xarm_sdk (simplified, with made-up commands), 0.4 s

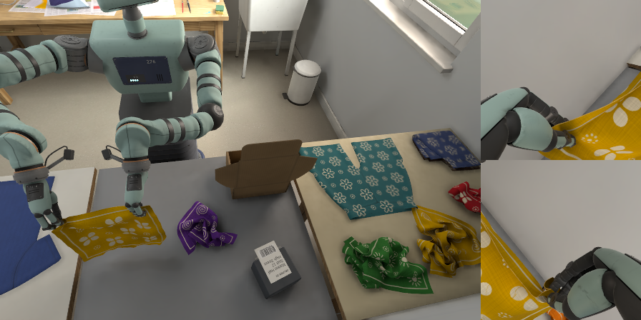R 669 -183 1071, 17 3 -98, 97 16 18, 0, tips 13 36 102, 18 47 104, 4 48 104. L 672 14 1072, 18 0 -98, -98 1 -18, 0, tips 12 -36 105, 19 -43 106, 3 -40 106. Base. Camera 988 191 1704, -58 14 -80, 16 99 6
right.set_servo_cartesian([669.4, -183.1, 1071.2, 169.8, 0.0, 99.1])
right.set_gripper_position(0)
right.move_thumb(12.9, 36.2, 102.3)
right.move_index(18.1, 47.1, 104.1)
right.move_middle(3.6, 47.7, 103.8)
left.set_servo_cartesian([671.7, 14.0, 1072.3, -169.9, 0.2, -90.7])
left.set_gripper_position(0)
left.move_thumb(12.2, -35.6, 105.2)
left.move_index(19.3, -42.8, 105.8)
left.move_middle(3.3, -39.7, 106.5)
base.move(0.0, 0.0, 0.0)

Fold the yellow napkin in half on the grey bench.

right.set_servo_cartesian([669.4, -183.2, 1071.1, 169.8, 0.0, 99.1])
right.move_thumb(13.3, 38.5, 101.5)
right.move_index(17.8, 44.4, 103.1)
right.move_middle(3.6, 47.6, 103.8)
left.set_servo_cartesian([671.7, 14.1, 1072.3, -169.9, 0.2, -90.7])
left.move_thumb(13.5, -48.4, 100.8)
left.move_index(17.4, -34.4, 102.5)
left.move_middle(3.9, -34.9, 104.1)
base.move(0.0, -0.1, 0.0)
